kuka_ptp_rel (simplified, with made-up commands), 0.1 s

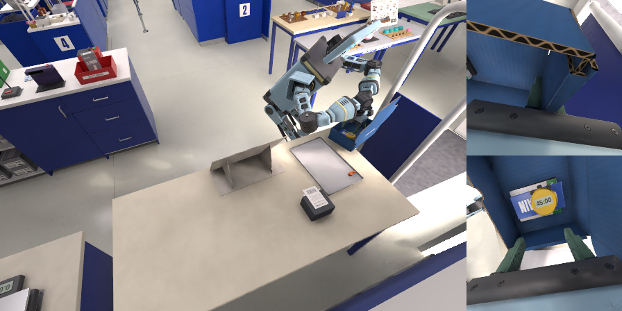R joints 123 65 -70 116 -82 107 -18, 450 -331 125, 0 -1 -100, 94 -35 0, 70. L joints 128 -2 -97 88 -111 75 -104, 532 -125 32, 41 -14 -90, 32 95 0, 9. Torso joints 299. Base. Camera 455 -1521 1065, -40 51 -76, 82 57 -5

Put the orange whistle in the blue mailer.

R: PTP_REL {A1 -0.72, A2 4.79, A3 0.85, A4 1.14, A5 0.40, A6 0.12, A7 -1.95}
L: GRIP(6.6)
